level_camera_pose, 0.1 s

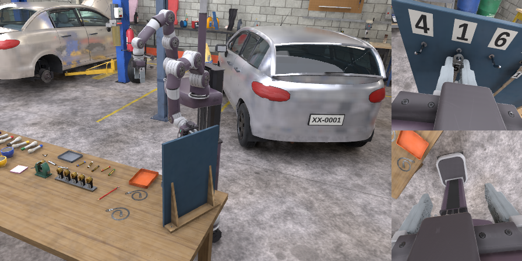R -344 547 1965, 0 100 0, -49 0 87, 94. L 48 723 1457, 64 25 -72, -75 0 -66, 15. Base. Camera 1135, 1 42 91, 100 -3 0
R414637741500600500451500587094 L512681614564525428425500434015 B500500500

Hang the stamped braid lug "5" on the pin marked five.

L511680616561539431425501434000
